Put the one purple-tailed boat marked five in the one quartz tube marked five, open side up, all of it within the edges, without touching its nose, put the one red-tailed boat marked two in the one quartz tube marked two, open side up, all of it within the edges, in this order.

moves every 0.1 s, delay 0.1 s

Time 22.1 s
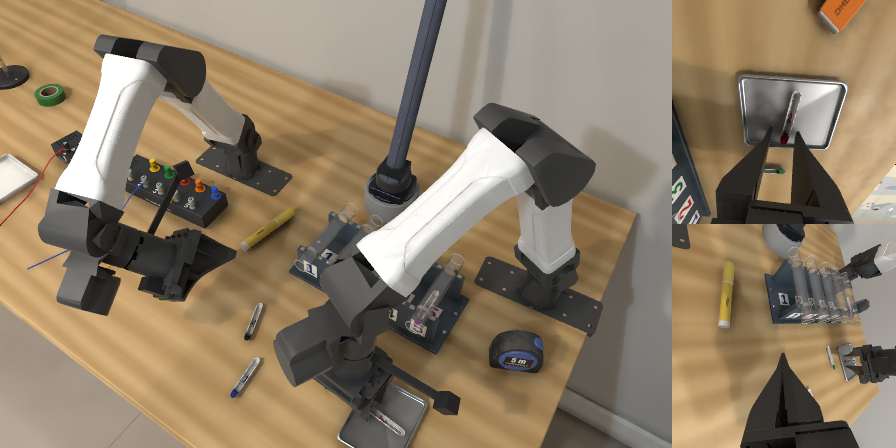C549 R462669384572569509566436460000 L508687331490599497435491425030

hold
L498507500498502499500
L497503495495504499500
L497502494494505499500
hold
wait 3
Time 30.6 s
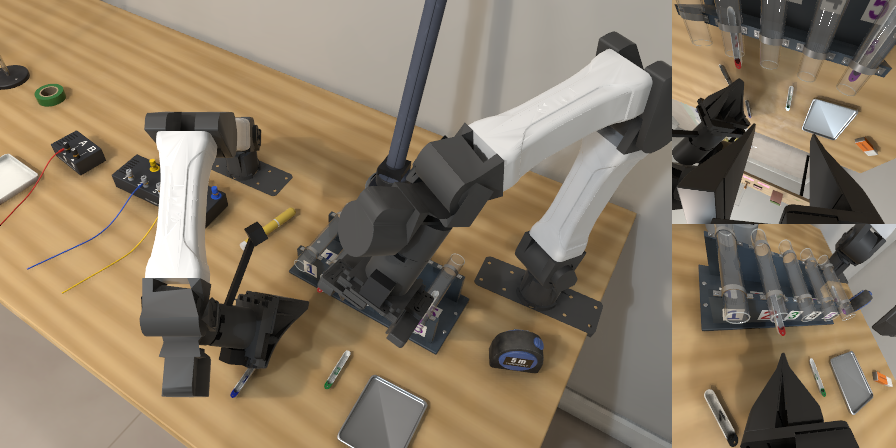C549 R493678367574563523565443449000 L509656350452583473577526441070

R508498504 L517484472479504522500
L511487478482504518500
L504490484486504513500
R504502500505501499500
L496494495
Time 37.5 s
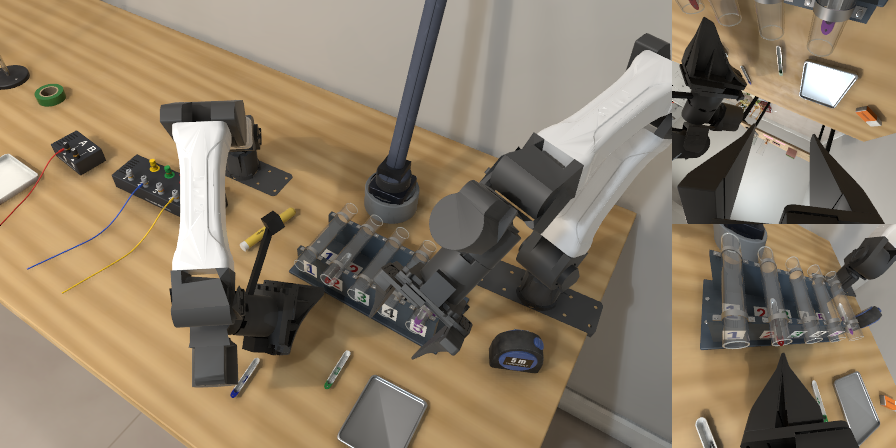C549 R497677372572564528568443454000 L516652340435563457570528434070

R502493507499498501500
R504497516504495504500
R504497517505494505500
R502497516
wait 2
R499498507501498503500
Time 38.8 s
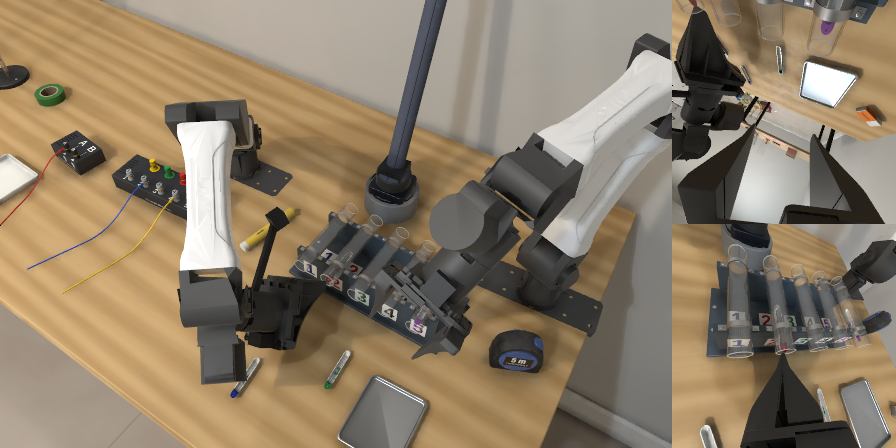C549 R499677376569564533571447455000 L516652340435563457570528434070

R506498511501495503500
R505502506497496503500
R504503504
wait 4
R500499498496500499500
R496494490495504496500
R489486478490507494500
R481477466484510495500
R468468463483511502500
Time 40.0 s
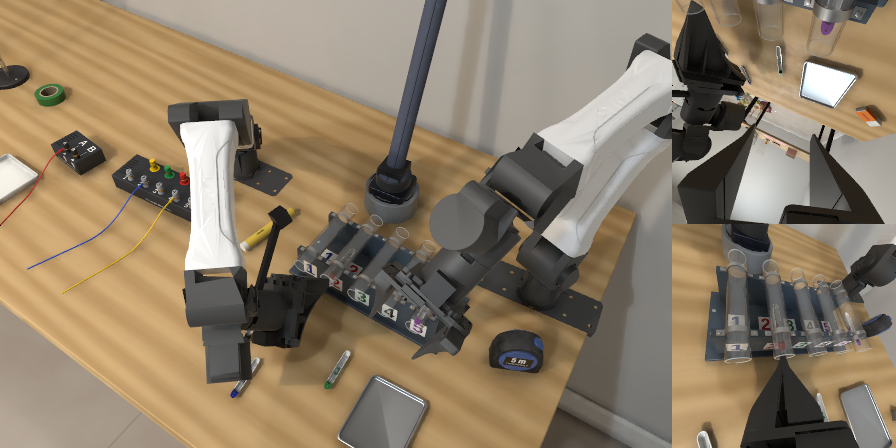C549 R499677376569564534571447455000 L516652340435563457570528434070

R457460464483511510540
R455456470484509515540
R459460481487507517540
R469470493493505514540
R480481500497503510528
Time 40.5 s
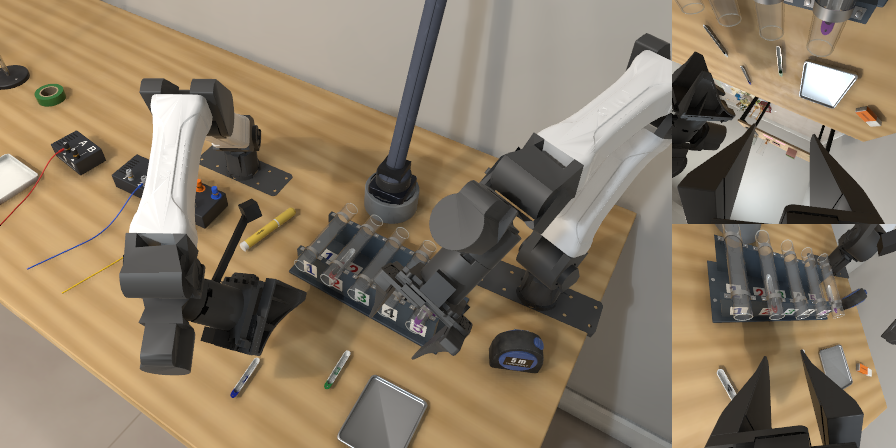C549 R486667364567573513570444456053 L516652340435563457570528434070

hold
hold
hold
hold
hold
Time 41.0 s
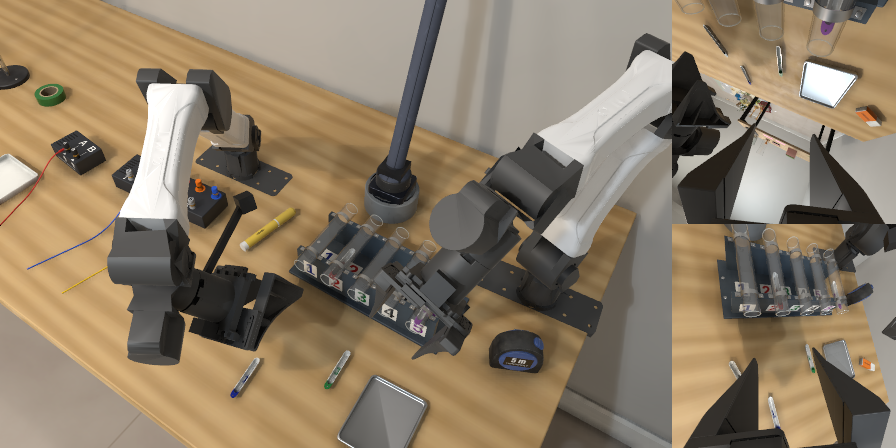C549 R483666365563576513572448455070 L516652340435563457570528434070

R496489499498502503500
hold
hold
hold
hold
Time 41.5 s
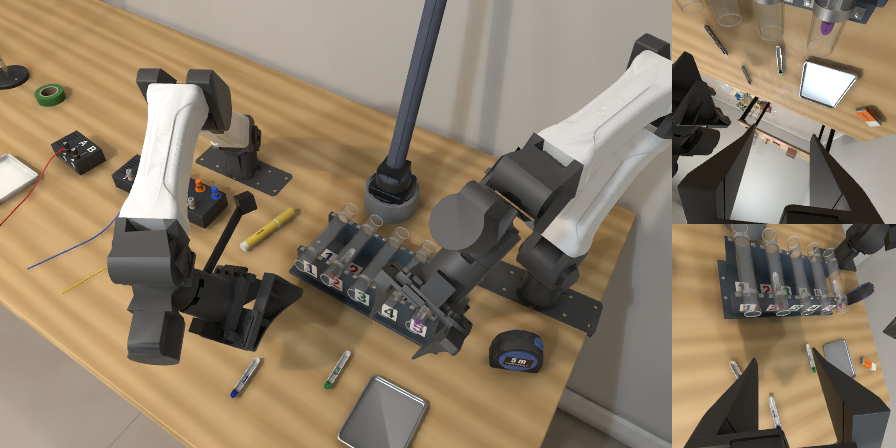C549 R483666365563577513572448455070 L516652340435563457570528434070

hold
hold
hold
hold
hold
R496489499
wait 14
R496489499
done
